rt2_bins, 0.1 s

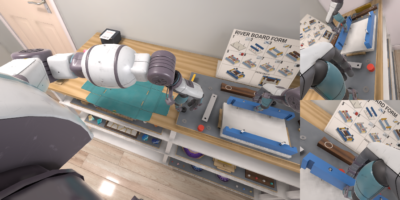R 712 -174 96, 1 0 -100, 97 22 1, 17, tips 22 39 153, 30 76 154, 6 77 154. L 481 100 146, 0 0 -100, -71 70 0, 33, tips 21 -32 153, 30 -85 155, 6 -85 154. Base. Camera 109 40 674, 49 32 -81, 55 -84 0

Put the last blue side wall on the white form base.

0 128 128 126 128 128 128 250 128 128 128 128 128 128 128 128 128 128 128 128 128 128 128 185 128 128 128 128 128 128 128 128 128 128 128 128
